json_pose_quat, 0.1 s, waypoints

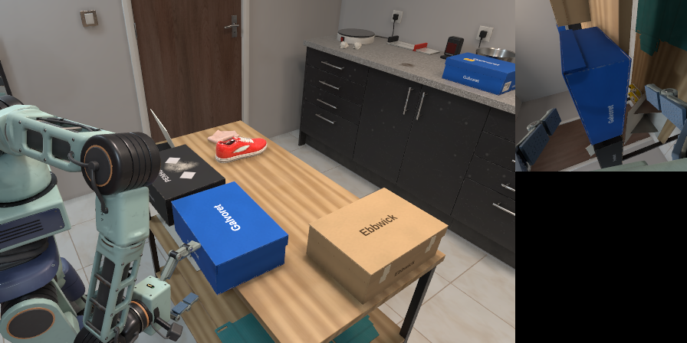R 324 -243 65, 88 43 -22, -18 -14 -97, 138. Base. Camera 81 -853 762, 48 70 -53, 83 -56 2
{"arm": {"position": [0.324, -0.243, 0.065], "rotation": [0.520, -0.673, 0.398, -0.344], "gripper": 0.138}, "base": [0.000, 0.000, 0.000]}

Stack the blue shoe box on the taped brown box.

{"arm": {"position": [0.317, -0.191, 0.048], "rotation": [0.618, -0.629, 0.331, -0.335]}}
